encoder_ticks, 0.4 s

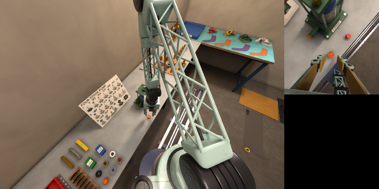R joints -16 58 144 0 -22 21, 454 122 882, 0 0 -100, -8 -100 0, 50. Torso joints 343. Base. Head -2 55. Camera 52 207 1762, 58 -2 -82, -4 -100 0
1867,2712,3684,2043,1797,2285,50,343,0,0,2048,2023,2671

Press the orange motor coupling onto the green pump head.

1862,2749,3671,2047,1769,2256,50,342,0,0,2048,2024,2671
